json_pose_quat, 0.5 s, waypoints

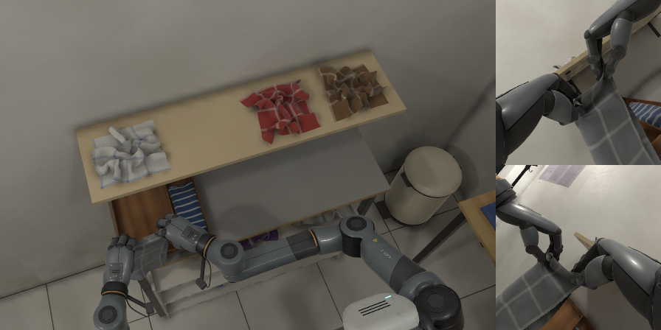R 539 315 236, 53 43 -73, 56 47 68, 0, tips 16 38 125, 24 51 125, 6 51 126, -13 48 121. L 541 403 207, 65 -24 -72, -68 23 -69, 0, tips 18 -44 122, 25 -58 125, 6 -56 124, -13 -52 121. Base. Camera 18 291 1501, 44 -19 -88, -34 -94 3
{"right": {"position": [0.539, 0.315, 0.236], "rotation": [0.158, 0.396, 0.841, 0.333], "gripper": 0.000, "thumb": [0.016, 0.038, 0.125], "index": [0.024, 0.051, 0.125], "middle": [0.006, 0.051, 0.126], "ring": [-0.013, 0.048, 0.121]}, "left": {"position": [0.541, 0.403, 0.207], "rotation": [0.212, -0.540, 0.754, -0.308], "gripper": 0.000, "thumb": [0.018, -0.044, 0.122], "index": [0.025, -0.058, 0.125], "middle": [0.006, -0.056, 0.124], "ring": [-0.013, -0.052, 0.121]}, "base": [0.000, 0.000, 0.000]}

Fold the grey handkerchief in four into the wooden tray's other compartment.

{"right": {"position": [0.524, 0.314, 0.256], "rotation": [0.159, 0.396, 0.841, 0.333], "thumb": [0.019, 0.063, 0.115], "index": [0.023, 0.036, 0.119], "middle": [0.006, 0.042, 0.121]}, "left": {"position": [0.529, 0.405, 0.227], "rotation": [0.213, -0.540, 0.752, -0.313], "thumb": [0.020, -0.059, 0.116], "index": [0.023, -0.047, 0.120], "middle": [0.006, -0.051, 0.122], "ring": [-0.013, -0.053, 0.121]}}
